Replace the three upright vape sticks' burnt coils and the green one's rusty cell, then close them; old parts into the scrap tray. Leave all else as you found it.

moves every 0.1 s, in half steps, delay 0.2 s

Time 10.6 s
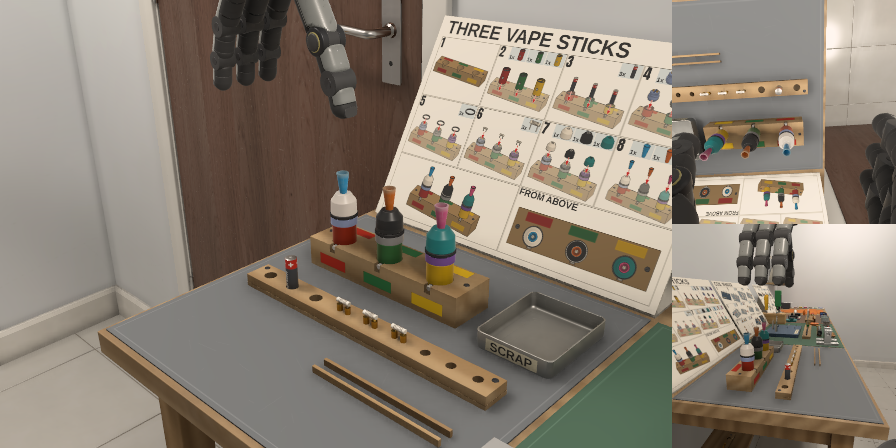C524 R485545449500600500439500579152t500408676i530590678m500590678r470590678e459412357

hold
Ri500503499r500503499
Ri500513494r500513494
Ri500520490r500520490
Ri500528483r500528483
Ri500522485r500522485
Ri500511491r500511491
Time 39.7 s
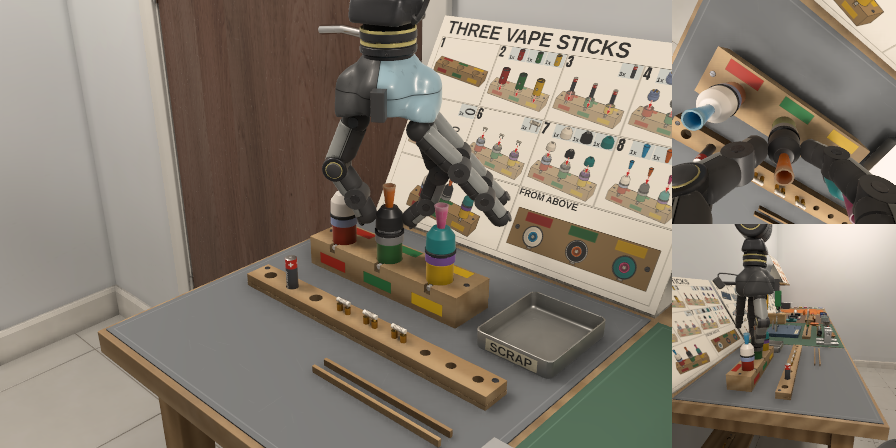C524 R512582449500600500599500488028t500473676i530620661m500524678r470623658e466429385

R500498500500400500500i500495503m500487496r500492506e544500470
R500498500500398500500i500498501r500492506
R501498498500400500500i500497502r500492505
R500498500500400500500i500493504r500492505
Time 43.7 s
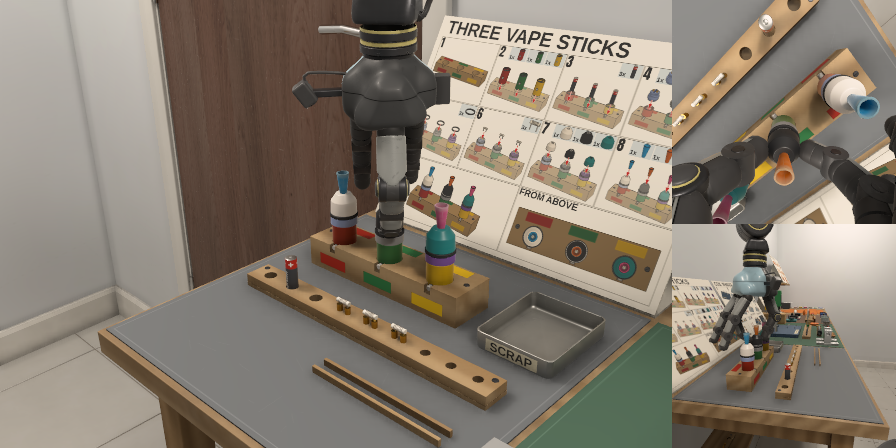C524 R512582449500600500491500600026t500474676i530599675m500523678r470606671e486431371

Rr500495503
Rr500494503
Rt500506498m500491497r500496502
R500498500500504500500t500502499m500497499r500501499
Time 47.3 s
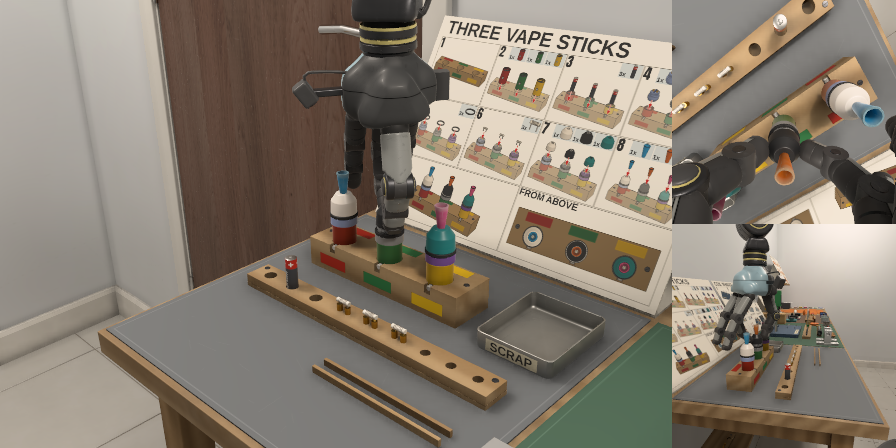C524 R512581449500600500483500599026t500474676i530599674m500524678r470598675e486431371

Ri500496501r500497501
hold
hold
hold
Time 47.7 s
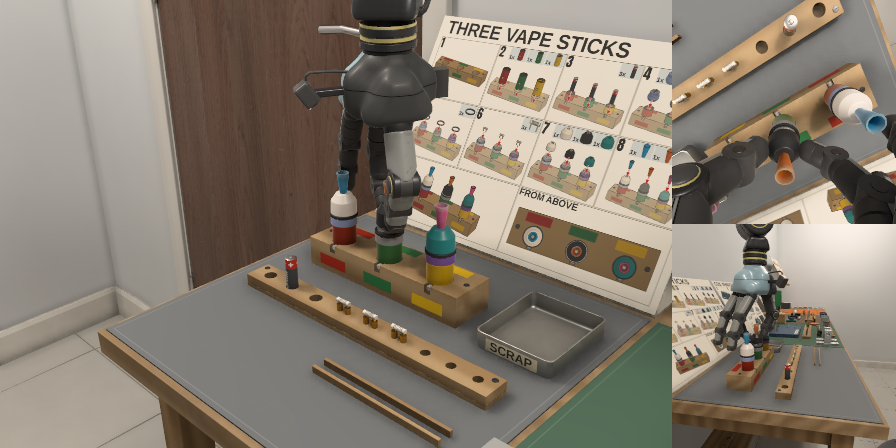C524 R512581449500600500482500598026t500474676i530594676m500524678r470595676e486431370

hold
R500486500
R500470500
R503446499499498502500
R511434498499494502500
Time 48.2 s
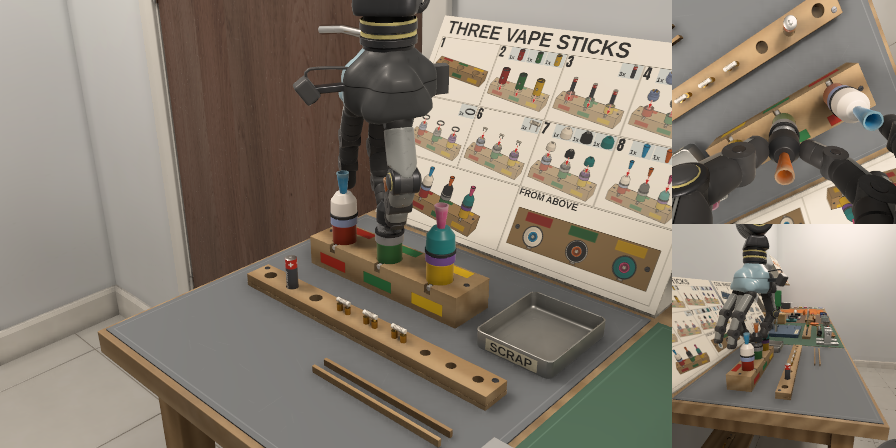C524 R512578449501600500482500598026t500474676i530594676m500524678r470595676e485429369

R541454499500482500500
R570490497500468500500
R583528496499462502500
R584550494500462500500
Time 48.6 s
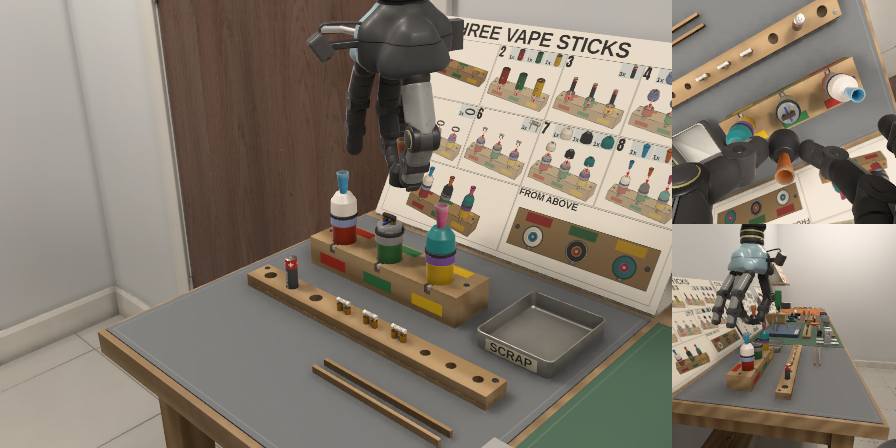C524 R520569448500600500468500595026t500474676i530594676m500524678r470595676e487428364

R579560494501462498500
R577562495501462498500
R571570495500466500500
R558576494501472498500
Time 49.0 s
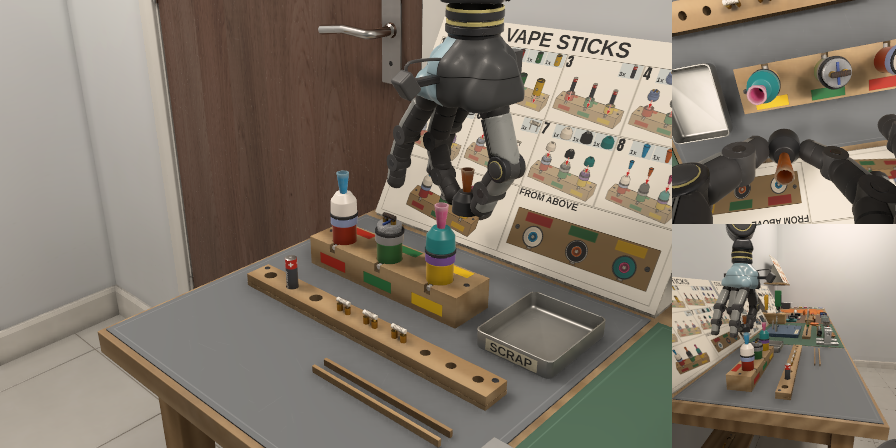C524 R538581447499600500442500582026t500474676i530594676m500524678r470595676e502440364

R537578497501482498500
R517572500501492498500
R506554500
R500532500
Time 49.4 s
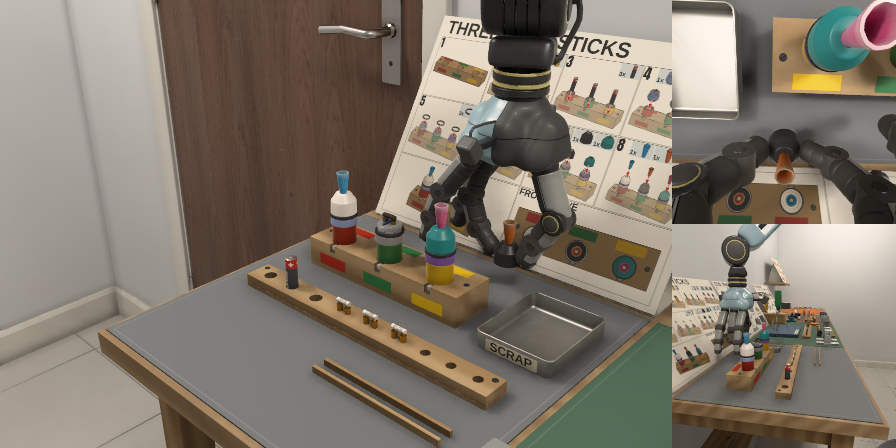C524 R547597447499600499431500572026t500474676i530594676m500524678r470595676e512453367

R498512499
hold
hold
R500500500500498500500t500506498m500490497r500499500
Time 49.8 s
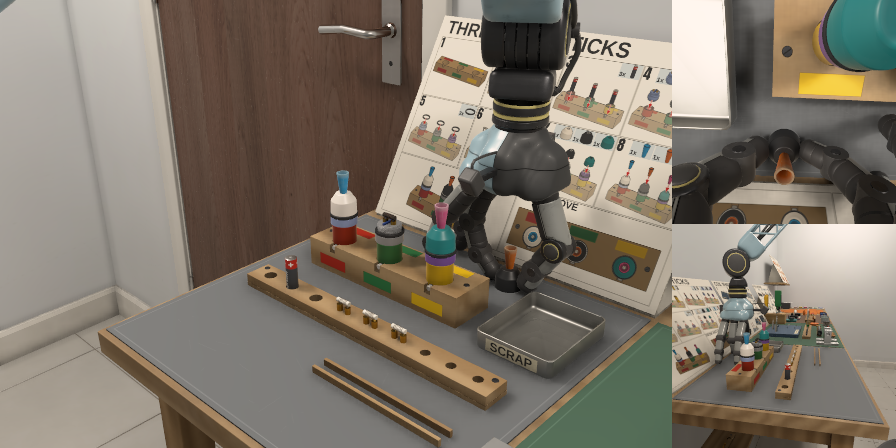C524 R547601447500600500431500572026t500474676i530594676m500524678r470595676e513455368

R500502500t500502499m500496499r500499500
Rt500499500m500501500r500501500
Rr500501500
Rt500499500m500501500
R500498500t500499500m500501500
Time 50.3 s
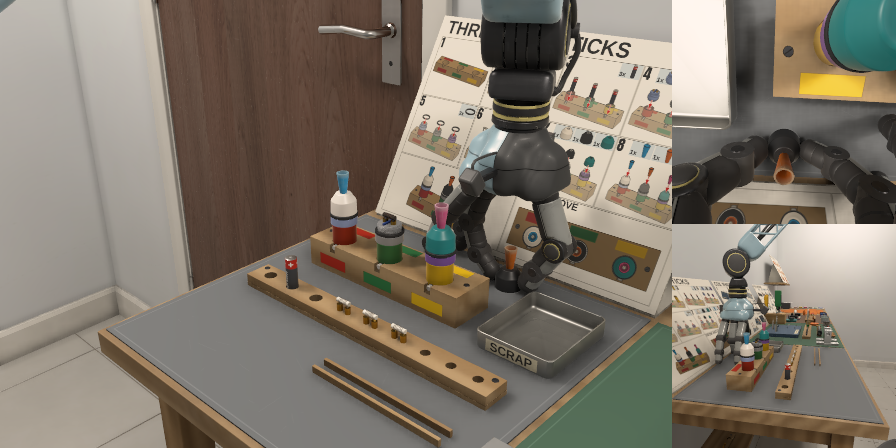C524 R547602447500600500430500572029t500473676i530594676m500525678r470596676e513455368

R500482500t500497500i500502499m500503500r500502499
R500462500t500494500i500511495m500506500r500511494
R500436500t500495500i500516491m500505500r500517490
R501418498502504501500i500521488m500503500r500519488
R495406496500520500500i500519488r500517488
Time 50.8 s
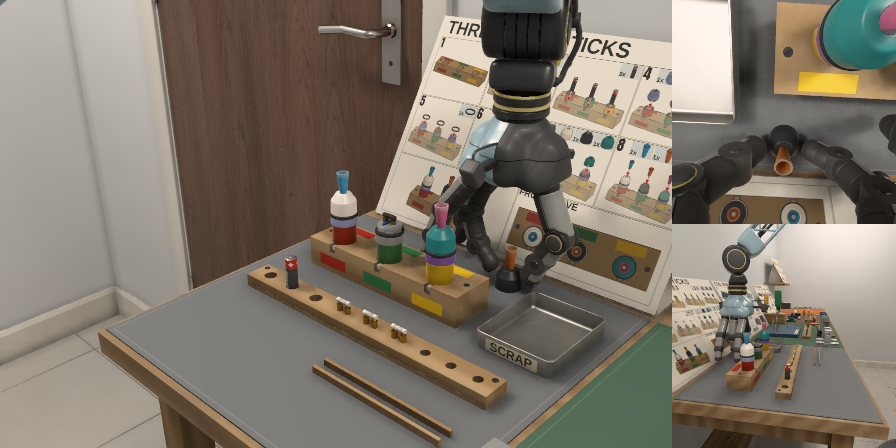C524 R547596447500600500430500571037t500469676i530600673m500529678r470602673e511451366

R490408494500540500500t500499500i500513490
R481430493499564502500i500506494r500508494
R477452487499584502500i500505496
R476470489499592502500i500505496r500502498
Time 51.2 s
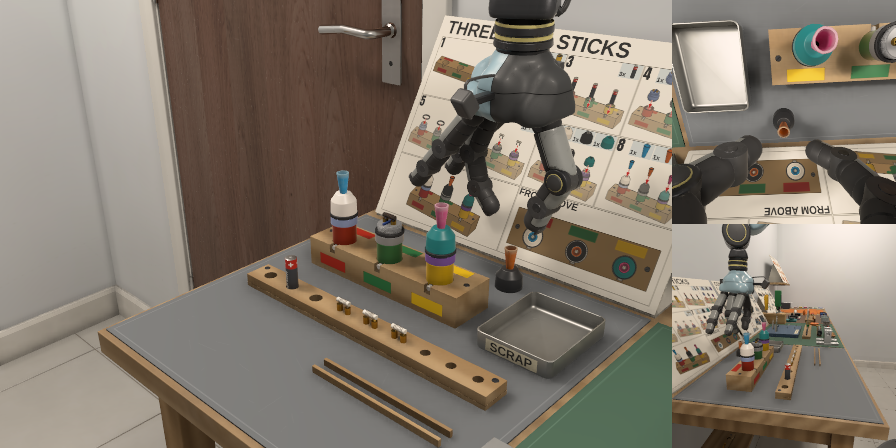C524 R545577446500600501447499585041t500467676i530620661m500531678r470621660e501438362

R474476490499594502500t500499500m500501500e453470512
R475484488499594502500i500503497r500501499e454474512
R475488486500594500500r500505496e454476514
R475490486498592499500r500505496
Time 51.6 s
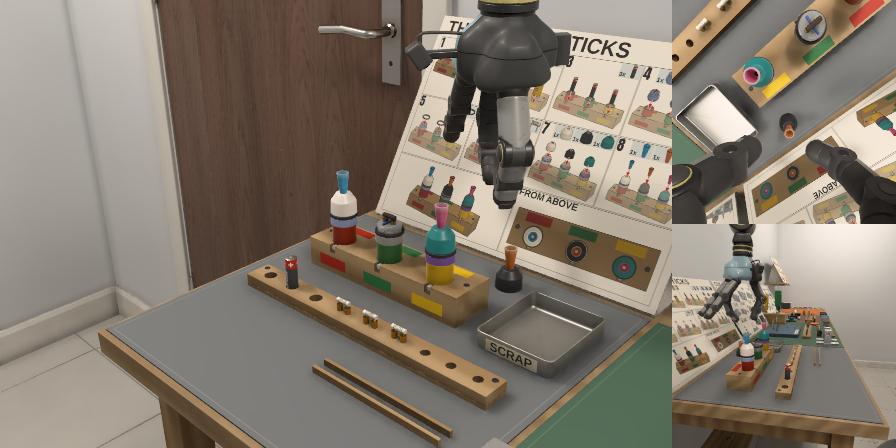C524 R540570443500600501515499599042t500466676i530623658m500531678r470621660e490431365

R475492486499592502500r500502498
R475492486499592502500t500499500m500501500
R475492486500594500500
R475492488500594500500r500502498
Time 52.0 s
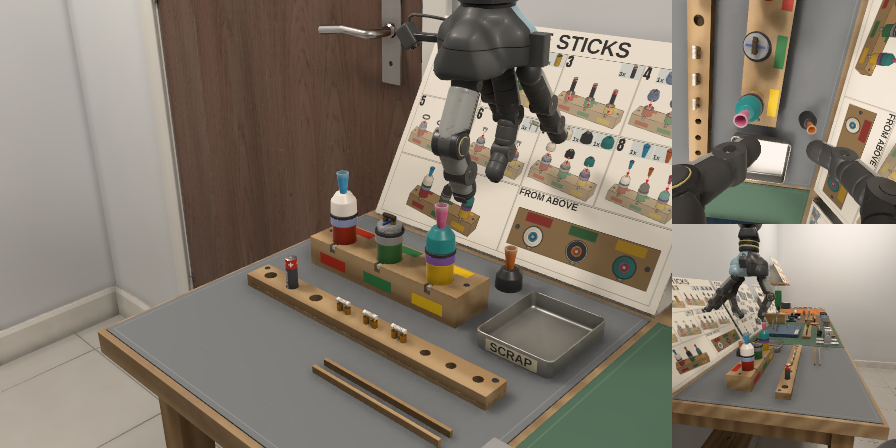C524 R535568440500600501576500565043t500466676i530624657m500532678r470624658e480426368

R475492488500592500500r500503497
R475494488499592502500t500499500m500501500
R475494488499592502500
R479498488498578499500
